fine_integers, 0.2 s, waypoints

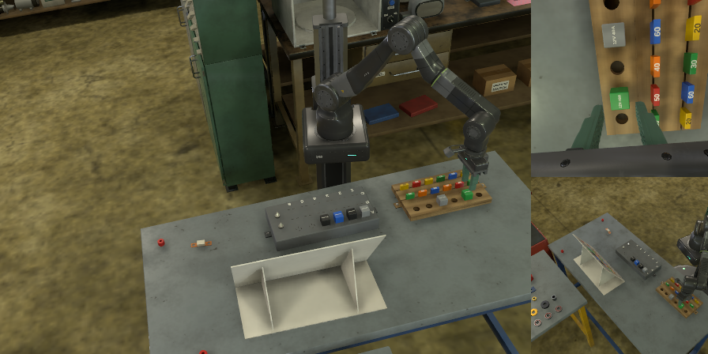R 499 416 90, 0 -1 -100, -97 -24 0, 39. Base. Camera 1976 -102 1406, -76 -8 -64, -2 100 -9
49898,41582,9019,24763,-19294,89,3885,0,0,0

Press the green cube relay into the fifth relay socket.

49887,41838,7407,24792,-19319,38,3885,-15,-13,0
